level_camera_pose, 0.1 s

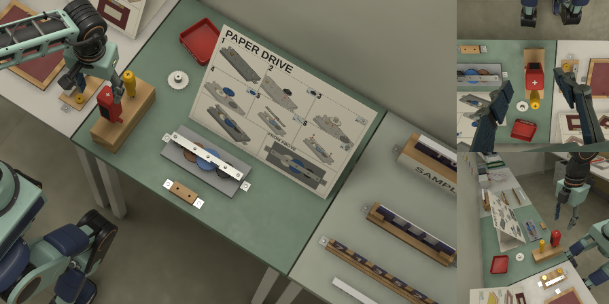R -205 1446 714, -1 100 0, -96 -1 29, 72. Base. Camera 1746, 5 93 37, 100 -6 0
R449861428499600500404499529072 B500500500

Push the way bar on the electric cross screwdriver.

R449861429 B504483513
